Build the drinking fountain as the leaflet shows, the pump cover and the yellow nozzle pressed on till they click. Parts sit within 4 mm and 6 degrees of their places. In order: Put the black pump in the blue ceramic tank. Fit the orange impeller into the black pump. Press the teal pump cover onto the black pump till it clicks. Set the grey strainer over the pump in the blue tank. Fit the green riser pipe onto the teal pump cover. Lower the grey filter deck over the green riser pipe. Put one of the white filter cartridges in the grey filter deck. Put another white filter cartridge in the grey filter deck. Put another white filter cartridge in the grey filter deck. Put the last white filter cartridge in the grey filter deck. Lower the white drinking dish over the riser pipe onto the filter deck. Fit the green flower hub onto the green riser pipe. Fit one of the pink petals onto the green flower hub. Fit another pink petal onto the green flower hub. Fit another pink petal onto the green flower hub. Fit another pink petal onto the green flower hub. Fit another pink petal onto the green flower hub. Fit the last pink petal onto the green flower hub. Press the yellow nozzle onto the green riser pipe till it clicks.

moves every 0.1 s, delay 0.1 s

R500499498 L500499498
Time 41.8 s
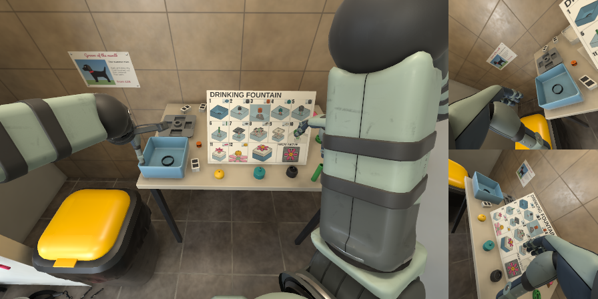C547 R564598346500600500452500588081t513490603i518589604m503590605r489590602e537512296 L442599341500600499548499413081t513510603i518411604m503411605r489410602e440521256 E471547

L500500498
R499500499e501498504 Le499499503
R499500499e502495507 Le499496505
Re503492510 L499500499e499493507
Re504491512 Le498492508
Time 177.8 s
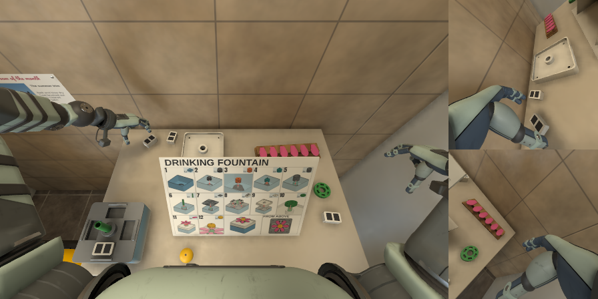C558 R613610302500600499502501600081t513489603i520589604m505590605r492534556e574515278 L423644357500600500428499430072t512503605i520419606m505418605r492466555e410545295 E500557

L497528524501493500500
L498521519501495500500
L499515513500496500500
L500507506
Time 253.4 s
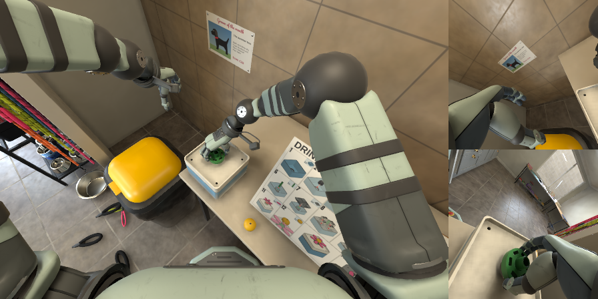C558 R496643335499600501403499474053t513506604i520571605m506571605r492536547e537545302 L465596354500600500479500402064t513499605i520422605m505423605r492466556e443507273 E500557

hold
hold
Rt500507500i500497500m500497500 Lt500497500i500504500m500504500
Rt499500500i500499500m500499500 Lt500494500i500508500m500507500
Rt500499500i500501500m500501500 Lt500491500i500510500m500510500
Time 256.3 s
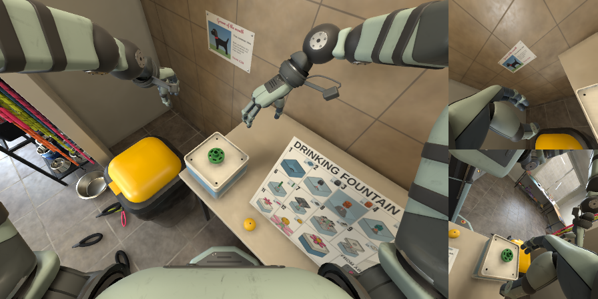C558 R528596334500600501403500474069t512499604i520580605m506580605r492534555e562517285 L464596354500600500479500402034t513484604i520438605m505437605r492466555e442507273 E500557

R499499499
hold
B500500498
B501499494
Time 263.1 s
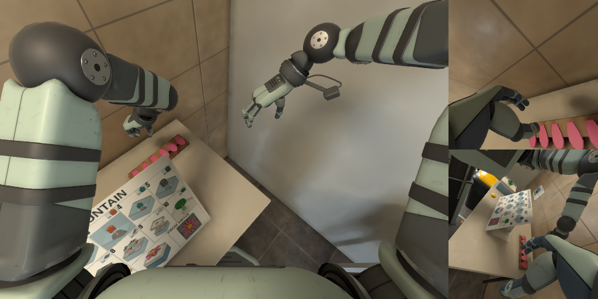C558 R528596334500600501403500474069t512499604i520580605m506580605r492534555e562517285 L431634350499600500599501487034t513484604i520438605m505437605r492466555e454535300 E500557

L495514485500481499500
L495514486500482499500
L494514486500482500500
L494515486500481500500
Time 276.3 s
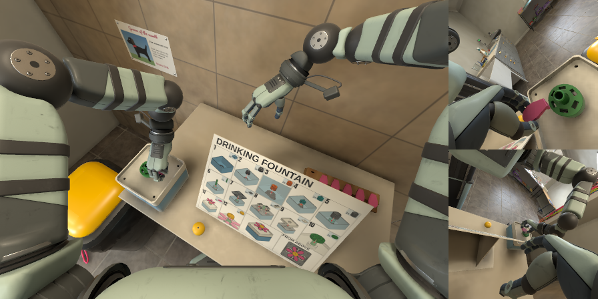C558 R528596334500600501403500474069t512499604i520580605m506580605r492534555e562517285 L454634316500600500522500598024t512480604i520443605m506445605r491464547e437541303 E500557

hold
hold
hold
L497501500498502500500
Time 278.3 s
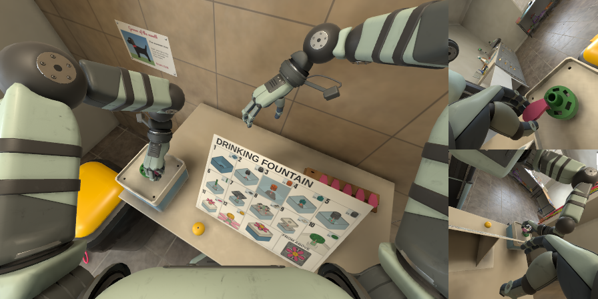C558 R528596334500600501403500474069t512499604i520580605m506580605r492534555e562517285 L451636316501600494529505596024t512480604i520443605m506445605r491464547e441542304 E500557

hold
L501500498
L501501497
L500502496
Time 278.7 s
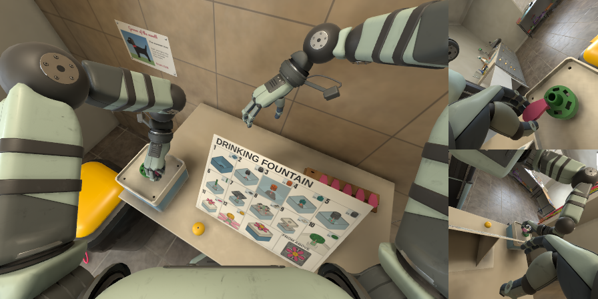C558 R528596334500600501403500474069t512499604i520580605m506580605r492534555e562517285 L451636316500600494529506596024t512480604i520443605m506445605r491464547e441542304 E500557

L500502497
L500502497
L500502497
L500501498499500498500
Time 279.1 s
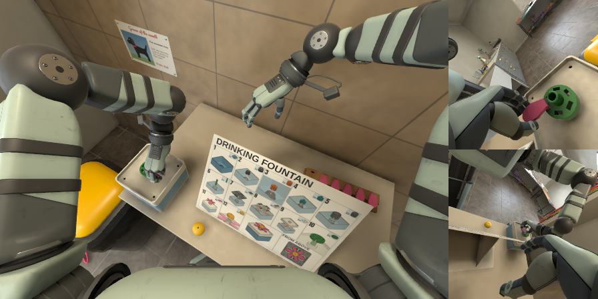C558 R528596334500600501403500474069t512499604i520580605m506580605r492534555e562517285 L451637315500600494529506596024t512480604i520443605m506445605r491464547e441542304 E500557

L500501499498500497500
L500501500499500498500
L500502499499500499500
L500503498500500500500
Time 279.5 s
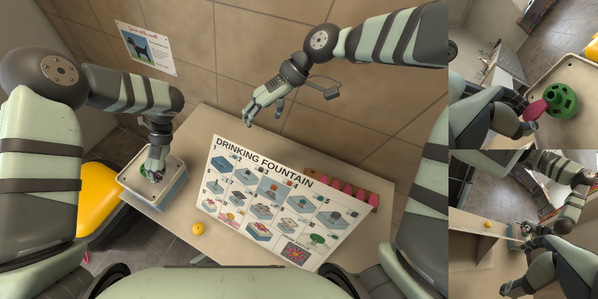C558 R528596334500600501403500474069t512499604i520580605m506580605r492534555e562517285 L451638315503600492529506596024t512480604i520443605m506445605r491464547e440543304 E500557

L500504498501500501500
L500504498502500503500
L501503498502500503500
L501502499502500503500
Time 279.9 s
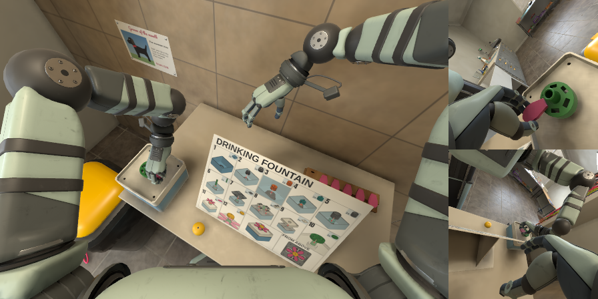C558 R528596334500600501403500474069t512499604i520580605m506580605r492534555e562517285 L451640315501600494529506596024t512480604i520443605m506445605r491464547e441544305 E500557

hold
L500500498501500501500
L500500498501500501500
L500500499501500502500
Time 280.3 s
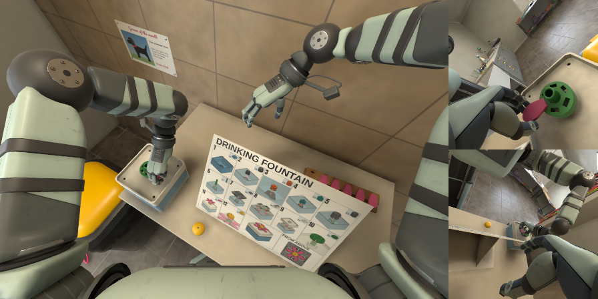C558 R528596334500600501403500474069t512499604i520580605m506580605r492534555e562517285 L451640315498600496529505596024t512480604i520443605m506445605r491464547e441545305 E500557

hold
L500500498500500501500
L500500498501500501500
L500500499501500501500
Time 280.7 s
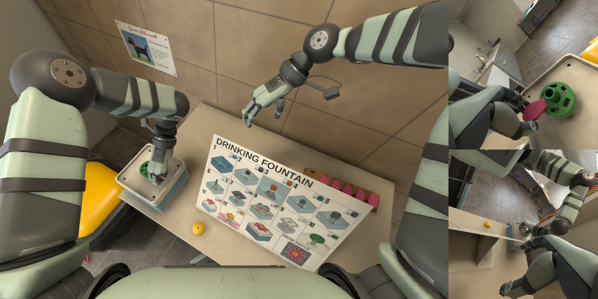C558 R528596334500600501403500474069t512499604i520580605m506580605r492534555e562517285 L451640315496600496529505596024t512480604i520443605m506445605r491464547e442545305 E500557

L500499499501500501500
L500500498501500502500
hold
hold
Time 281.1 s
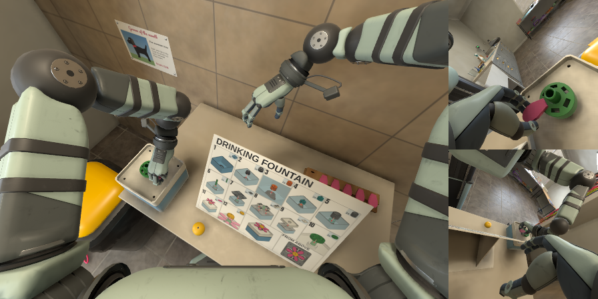C558 R528596334500600501403500474069t512499604i520580605m506580605r492534555e562517285 L452640315494600498529504596024t512480604i520443605m506445605r491464547e442545305 E500557

hold
Rt500504500i500496500m500497500 Lt501494499i499504499m500502500
Rt500508500i500493500m500493500 Lt501500500i500501500m500501500
Rt500511500i500490500m500490500 Lt500501500i500499500m500499500
Rt500512500i500489500m500489500
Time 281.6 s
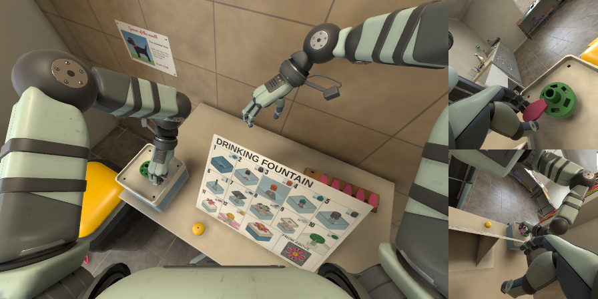C558 R528596334500600501403500474059t513504604i520575605m506576605r492534555e562517285 L452641315494600498529504596026t513481605i520442605m506444605r491464547e442545305 E500557

Rt500511500i500489500m500489500 Lt500501500i500499500m500498500
Rt500505500i499498500m500498500 Li500499500m500498500
Rt500499500i500499500m500499500 Lt500504500i500496500m500496500
Rt500500501i500498500m500498500 Lt500503500
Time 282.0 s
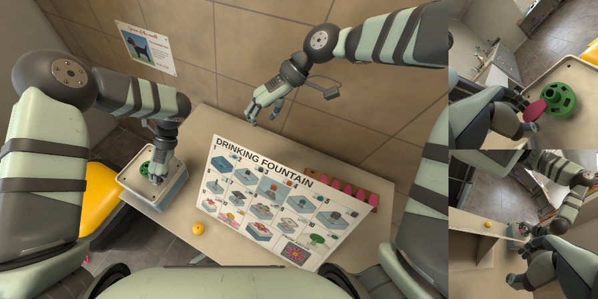C558 R528596334500600501403500474039t513514604i520566605m506566606r492534555e562517285 L451640315494600498529504596029t513483605i520441605m506442605r491464547e442545305 E500557

Rt500502500i500498500m500498500 Lt500502500m500497500r500501503
Rt501511498i499494499m500494498r500500499 Lm500498500r500501504
Rt500502500i500498500m500498500r500500501 Lt500499500m500498500r500500506
Rt500506499i500497499m500497499r499500500 Lr500501505
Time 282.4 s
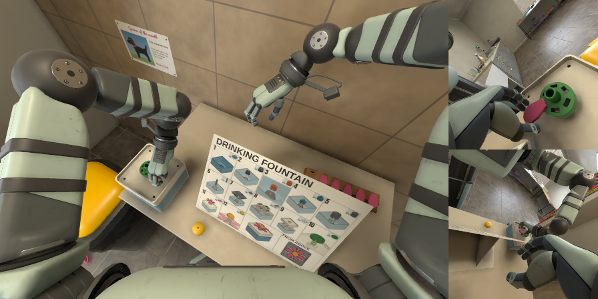C558 R528596334500600501403500474031t513518604i519562605m506563605r492534555e562517285 L451640315494600498529504596035t512485605i520437605m506439605r491465550e442545305 E500557

R502501498500502500500t499497501i500501501m500501501r500500501 L499495499r500501504
R507503498500506500500t500498500i500501500 L499487498501500498500r500501503
R512505498500511500500 L500477498501500496500
R516507498500515500500 L500469497501500496500
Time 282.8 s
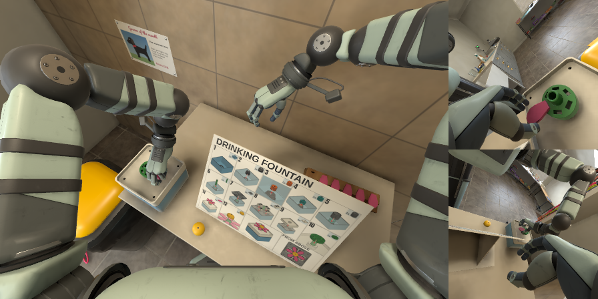C558 R530597334500600500402500480033t513517604i520562605m506563605r492534556e562517284 L451637315496600498529503596034t512484605i520437605m506438605r491466555e441543304 E500557

R517509498500517500500 L500466497501500497500
R518510499500518500500 L500466498501500498500
R519510499500519500500 L500471499
R519510499500519500500 L500478499
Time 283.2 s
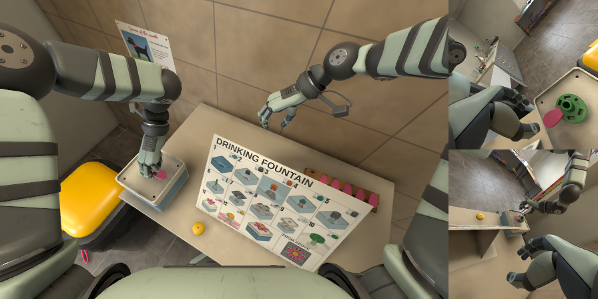C558 R538601334500600500400500507034t513516604i520562605m506563605r492534556e564514281 L452622315500600500529500596034t512484605i520437605m506437605r491466555e438533299 E500557

R519510499500519500500 L500486499e510489494
R518510499500519500500
R518510499500519500500 L499498499
R518510499500519500500
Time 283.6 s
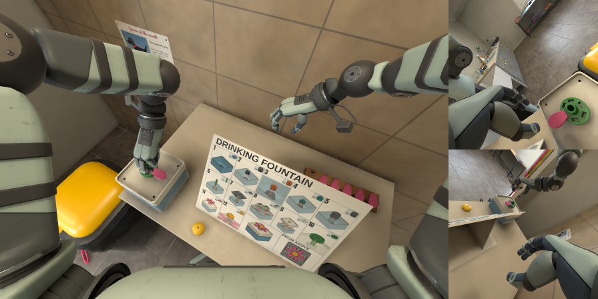C558 R546606334500600500407500536034t513516604i520562605m506563605r492534556e566512278 L451618315500600500529500596034t512484605i520437605m506437605r491466555e440528296 E500557

R518510498500518500500 L500500499
R518510498500518500500
R518510499500519500500
R518509499500519500500
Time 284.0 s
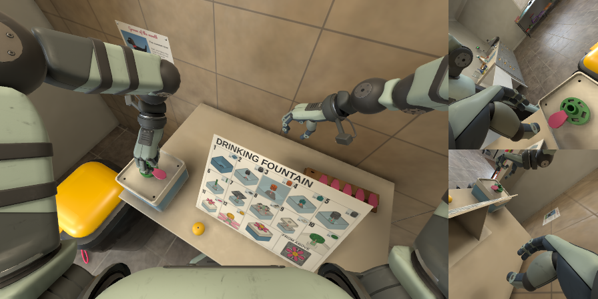C558 R554611334500600500421500561034t513516604i520562605m506563605r492534556e568512276 L451617315500600500529500596034t512484605i520437605m506437605r491466555e440528296 E500557

R518509499500519500500
R518510499500519499500
R518510498500519499500
R518510498500518500500
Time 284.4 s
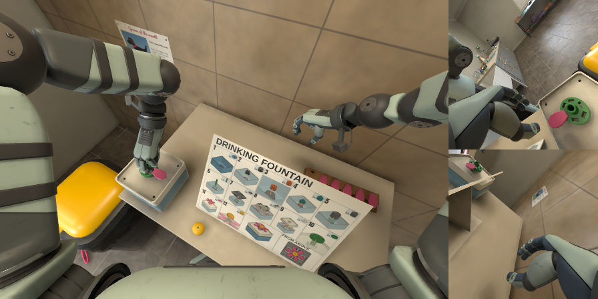C558 R563616334500600500442500581034t513516604i520562605m506563605r492534556e570512276 L451618315500600500529500596034t512484605i520437605m506437605r491466555e440528296 E500557

R518510499500518500500
R518510499500519500500
R518510499500519500500
R518510499500519500500
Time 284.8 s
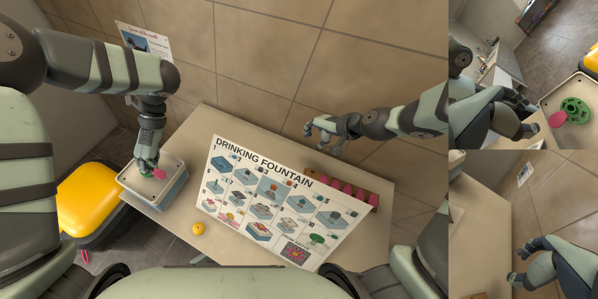C558 R571620333500600500467500594034t513516604i520562605m506563605r492534556e570513277 L451618315500600500529500596034t512484605i520437605m506437605r491466555e440528296 E500557

R518510498500519499500
R518509498500519499500
R518510498500519500500
R518510498500519500500
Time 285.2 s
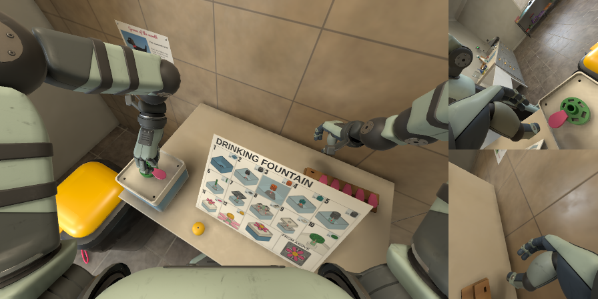C558 R579625333500600500496500600034t513516604i520562605m506563605r492534556e570514279 L451618315500600500529500596034t512484605i520437605m506437605r491466555e440528296 E500557

R517510497500519500500
R516510494500518500500
R516510492501519499500
R515510491500519499500
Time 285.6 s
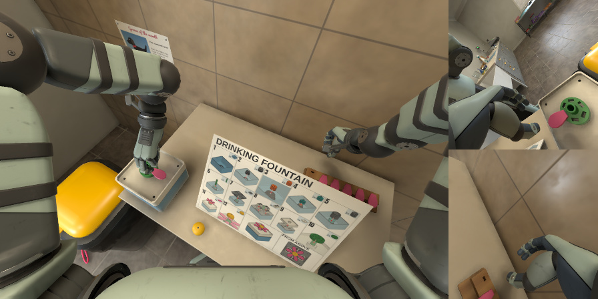C558 R587630331500600500525500597034t513516604i520562605m506563605r492534556e568517283 L451618315500600500529500596034t512484605i520437605m506437605r491466555e440528296 E500557

R514509490500519500500
R515510488500519500500
R515510488500519500500
R515510488500519500500
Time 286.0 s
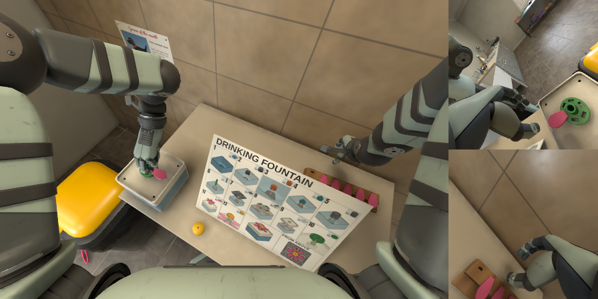C558 R594634327500600500552500586034t513516604i520562605m506563605r492534556e565520287 L451618315500600500529500596034t512484605i520437605m506437605r491466555e440528296 E500557

R514510488500519500500
R514510488500519500500
R515510488500519500500
R515510488500519500500
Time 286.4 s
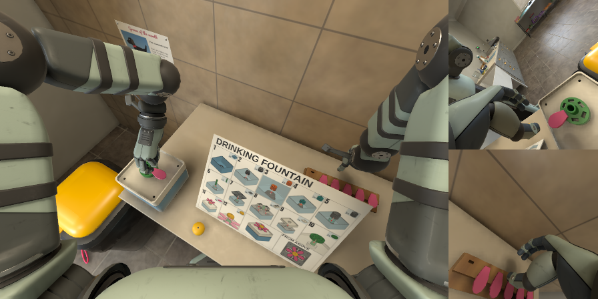C558 R601639322500600500574500567034t513516604i520562605m506563605r492534556e562525292 L451618315500600500529500596034t512484605i520437605m506437605r491466555e440528296 E500557

R514510488500519500500
R514510488500519500500
R515510488500519500500
R515510488500519500500
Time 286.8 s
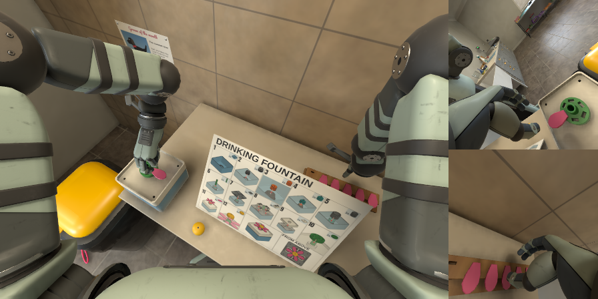C558 R607644317500600500590500543034t513516604i520562605m506563605r492534556e561530296 L451618315500600500529500596034t512484605i520437605m506437605r491466555e440528296 E500557

R515510488500519500500
R514510488500519500500
R514510488500519500500
R515510488500519500500
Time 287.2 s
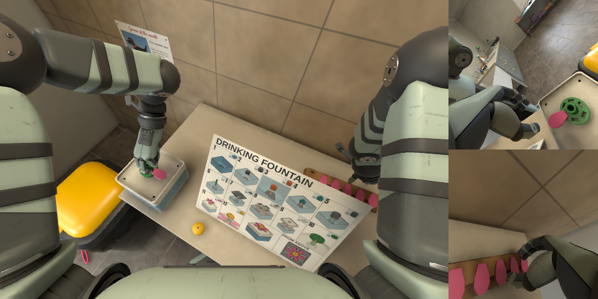C558 R614649312500600500599500515034t513516604i520562605m506563605r492534556e564535299 L451618315500600500529500596034t512484605i520437605m506437605r491466555e440528296 E500557

R515509488499519500500
R515509488500519500500
R514510488500519499500
R514510488500518499500
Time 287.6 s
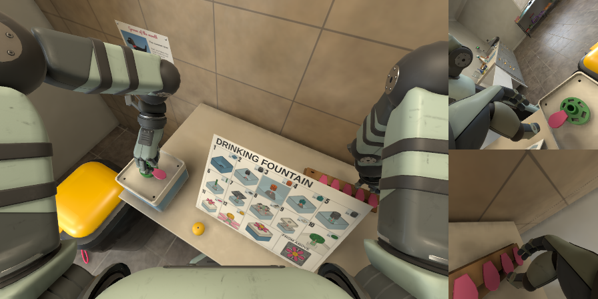C558 R621653307500600500599500485034t513516604i520562605m506563605r492534556e569540301 L451618315500600500529500596034t512484605i520437605m506437605r491466555e440528295 E500557

R515510489500518500500
R515510488500519500500
R514509488500519500500
R513508489500517500500
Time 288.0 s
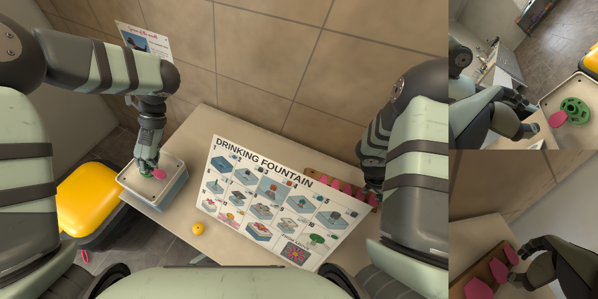C558 R627658302500600500591500458034t513516604i520562605m506563605r492534556e575546301 L451617315500600500529500596034t512484605i520437605m506437605r491466555e440528295 E500557

R511507491500514500500
R508505493500511500500
R504503495500507500500
hold
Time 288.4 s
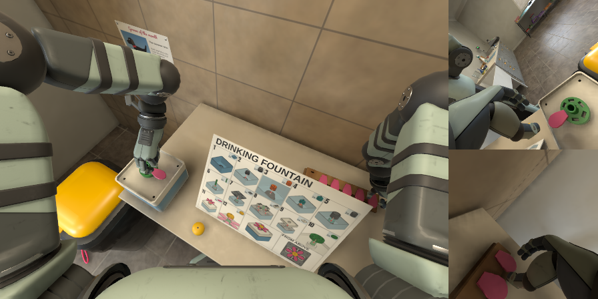C558 R632661298500600500580500441034t513516604i520562605m506563605r492534556e581550300 L451617315500600500529500596034t512484605i520437605m506437605r491466555e440528296 E500557

R499499499
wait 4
R499499500
hold
hold
hold
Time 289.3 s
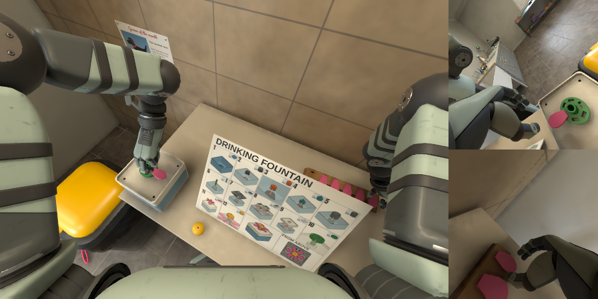C558 R632661298500600500580500440034t513516604i520562605m506563605r492534556e581551300 L451617315500600500529500596034t512484605i520437605m506437605r491466555e440528296 E500557

R500505495
R500511492501500499500
R500511494
R501509498
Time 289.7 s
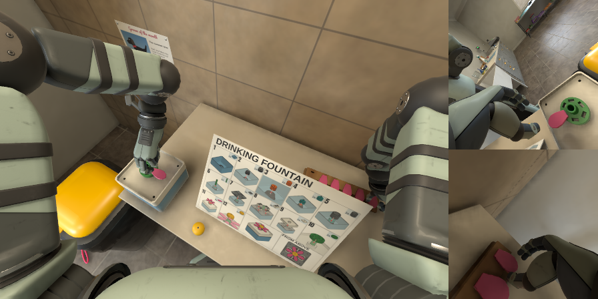C558 R632664297501600500580500440034t513516604i520562605m506563605r492534556e582553301 L451617315500600500529500596034t512484605i520437605m506437605r491466555e440528296 E500557

R501506501
R500503502
R500500502
hold
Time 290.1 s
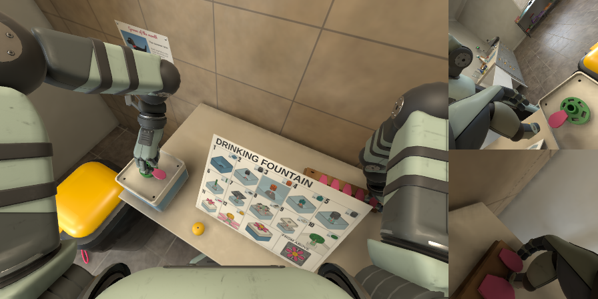C558 R633667297501600500580500440034t513516604i520562605m506563605r492534556e583556301 L451617315500600500529500596034t512484605i520437605m506437605r491466555e440528295 E500557

R499499499
R499499499
Rt500502500i500499500m500498500
Rt500505500i500496500m500495500
Rm500495500
Rt500504500i500496500m500495500
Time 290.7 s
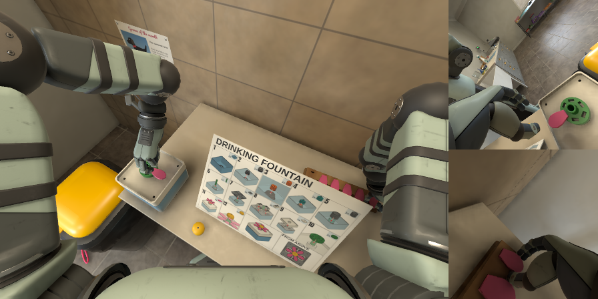C558 R633667298501600500580500440031t512518604i520561605m506561605r492534556e583556301 L451617315500600500529500596034t512484605i520437605m506437605r491466555e440528296 E500557

Rt500499500i500496500m500496500
Rt500503499i500499500m500499499
Rt501508498i500498499m500498498r500500498
Rt501513497i500497499m500497498
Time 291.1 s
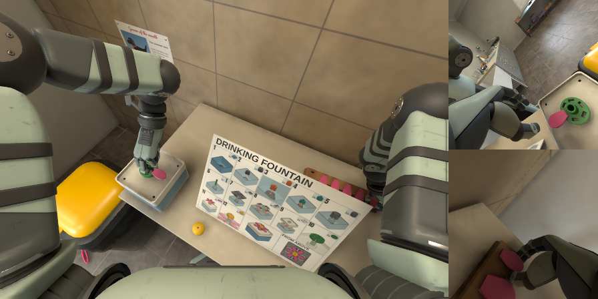C558 R633667298501600500580500440026t512518604i520558605m506557605r492534556e583556301 L451617315500600500529500596034t512484605i520437605m506437605r491466555e440528296 E500557

Ri499496499m500496499r500500497
R499498498505500498500t501510498i499495499
R499497497509500496500m499495499r500500498
R498496496510500495500r500500498e499495499
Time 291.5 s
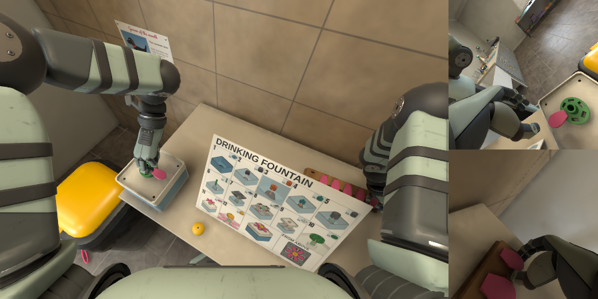C558 R633667298502600503580501440024t512521604i520559605m506557605r492534553e583556301 L451618315500600500529500596034t512484605i520437605m506437605r491466555e440528295 E500557

R498495497509500496500r500500498e497495500
R499492498505500498500
R499490499500500500500r500500498
R500489500496500501500
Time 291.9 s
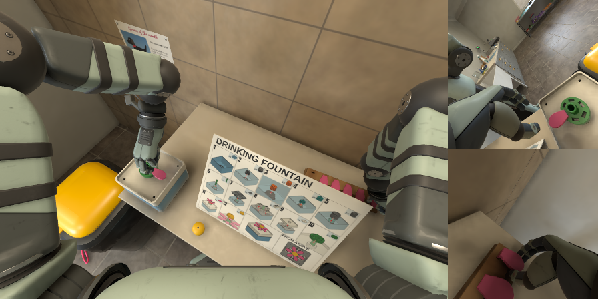C558 R633665297507599515580503440024t513521604i520559605m505557605r492534551e583553300 L451617315500600500529500596034t512484605i520437605m506437605r491466555e440528296 E500557

R499486502495500503500
R491476506494501503500r500501498
R482464511493501503500
R475458514493501503500
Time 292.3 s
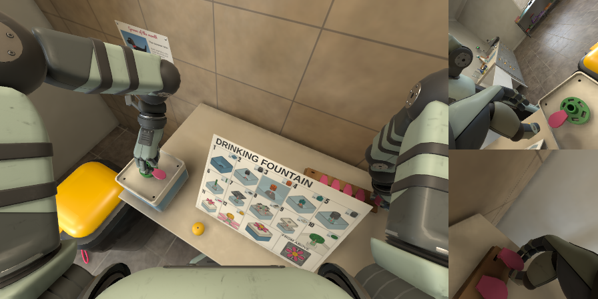C558 R631658299504600508580502440024t513521604i520559605m505557605r492534549e580547299 L451617315499600500529500596034t512484605i520437605m506437605r491466555e440528296 E500557

R471458515494502503500
R470458516r500501499
R471459516499501500500
R471459515499502500500
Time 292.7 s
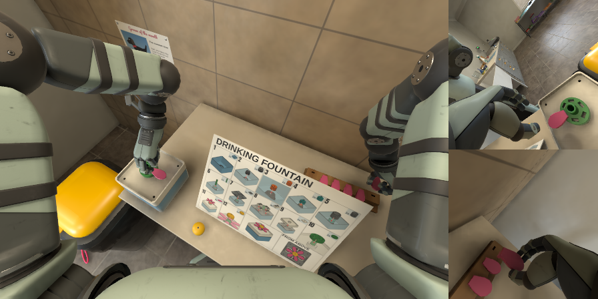C558 R620640306500600500578500438024t513521604i520559605m505557605r492535548e570533296 L451618315500600500529500596034t512484605i520437605m506437605r491466555e440528295 E500557

R471459515500502500500
R470459516500502500500
R471459516
R471459516500501500500
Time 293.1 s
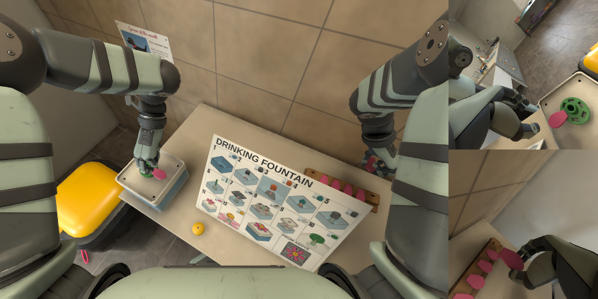C558 R607622313500600500576500436024t513521604i520559605m505557605r492536547e558522290 L451617315500600500529500596034t512484605i520437605m506437605r491466555e440528296 E500557

R471460515500502500500
R473462515
R475466513500501501500
R480473510500501501500
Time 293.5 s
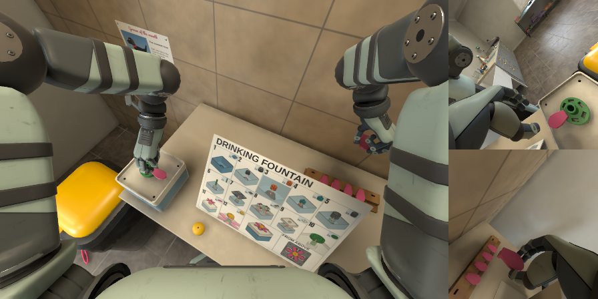C558 R595604321501600500575500434024t513521604i520559605m505557605r492536547e547516284 L452618315500600500529500596034t512484605i520437605m506437605r491466555e441528296 E500557

R487481507500501500500
R494490503
Rt500509498i499494499m501496499
hold
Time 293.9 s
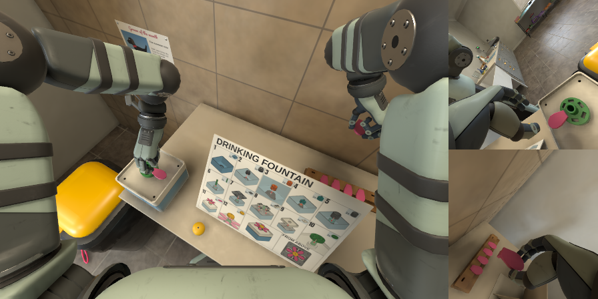C558 R588596325500600500574500433024t513521604i520559605m505557605r492536547e542515282 L452618315500600500529500596034t512484605i520437605m506437605r491466555e441528296 E500557

hold
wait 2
R500500498
hold
hold
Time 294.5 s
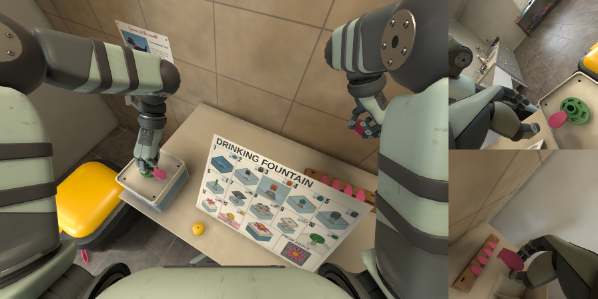C558 R588596324500600500574500433024t512521604i519559605m506557605r492536547e542515282 L452618315500600500529500596034t512484605i520437605m506437605r491466555e441528295 E500557

B500501502
B500505508
B500514520
B499525535
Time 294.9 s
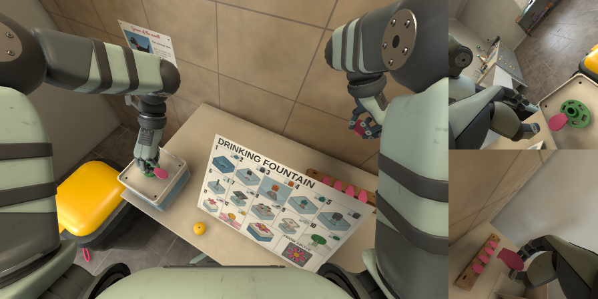C558 R588596324500600500574500433024t512521604i519559605m506557605r492536547e542515282 L451617315499600500529500596034t512484605i520437605m506437605r491466555e440528296 E500557

B498535548
B498541558
B498547566
B497550570
